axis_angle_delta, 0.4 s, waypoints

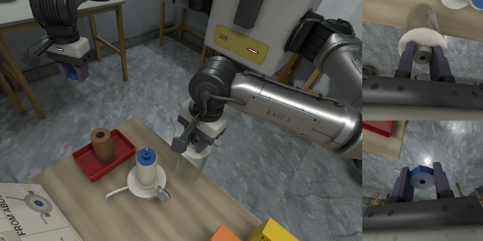R 573 -236 223, 0 0 -100, 50 -87 0, 35. L 484 142 199, 0 0 -100, 0 -100 0, 29. Camera 761 279 581, -57 -39 -72, -66 74 12

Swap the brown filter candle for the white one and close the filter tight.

right position: 0.0 0.0 0.0; gripper: 0.0
left position: 1.6 -1.4 11.6; rotation: 0.10 -0.76 0.65 0.1; gripper: 0.0
